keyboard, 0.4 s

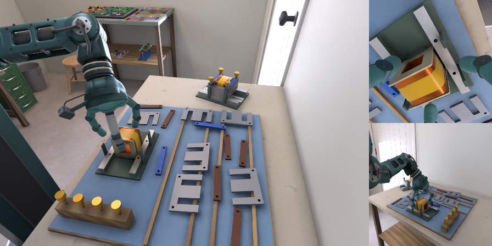R -180 371 410, 5 100 -1, -32 2 95, 80, tips 0 -48 153, 42 24 153, -42 24 153. Base. Camera 455, -2 64 77, 100 3 0

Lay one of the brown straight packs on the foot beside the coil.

> a1 r15 z49 thumb 0 -23 0 index 19 11 0 middle -20 11 0
